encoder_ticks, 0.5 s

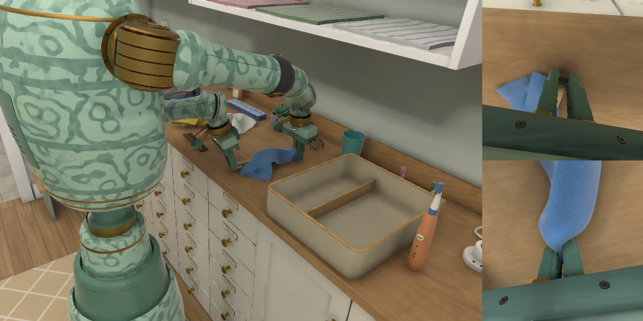R joints 82 2 -120 38 -95 67 -161, 595 -98 14, 9 0 -100, 0 100 0, 4. L joints 29 3 -62 101 51 -122 95, 372 -38 25, 30 -6 -95, 19 98 0, 12. Torso joints 390. Base. Camera -200 -851 600, 52 70 -49, 81 -58 3
2980,2067,686,2481,962,2814,216,4,2375,2077,1345,3194,2623,663,3129,12,390,0,0,2048

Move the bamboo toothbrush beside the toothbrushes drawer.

2979,2066,686,2481,961,2814,216,4,2335,2103,1343,3273,2641,611,3138,9,390,0,0,2048
